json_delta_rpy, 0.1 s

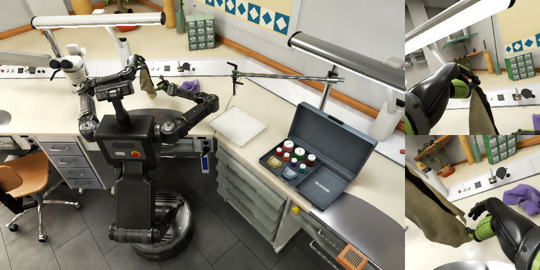R 579 -23 139, 23 84 -50, 97 -26 0, 27, tips 15 26 124, 24 69 125, 6 68 125, -10 40 67, -21 39 60. L 580 42 339, 76 -19 -62, -64 -31 -70, 0, tips 19 -54 119, 31 -56 126, 5 -43 120, -10 -43 56, -22 -42 51. Base. Camera -938 -536 1235, 69 10 -71, 8 -99 -6

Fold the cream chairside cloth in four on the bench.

{"right": {"position": {"x": 0.4, "y": 1.5, "z": -0.8}, "rotation": {"roll": 0.0, "pitch": 0.0, "yaw": -1.7}, "grip": 0.26, "thumb": {"thumb_x": 0.1, "thumb_y": 2.5, "thumb_z": -0.5}, "index": {"index_x": 0.0, "index_y": -1.1, "index_z": -0.5}, "middle": {"middle_x": 0.0, "middle_y": -1.5, "middle_z": -0.5}}, "left": {"rotation": {"roll": 0.1, "pitch": 0.1, "yaw": 0.9}}}
